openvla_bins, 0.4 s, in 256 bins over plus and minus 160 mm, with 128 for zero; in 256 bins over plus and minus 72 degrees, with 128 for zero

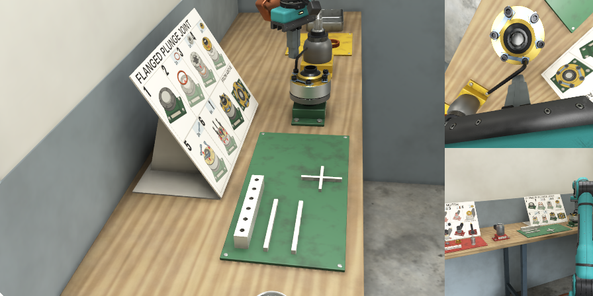R 178 -238 1305, 8 85 51, -76 39 -53, 0. Camera 1427, -8 -85 -51

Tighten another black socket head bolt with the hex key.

138 146 96 127 120 123 0
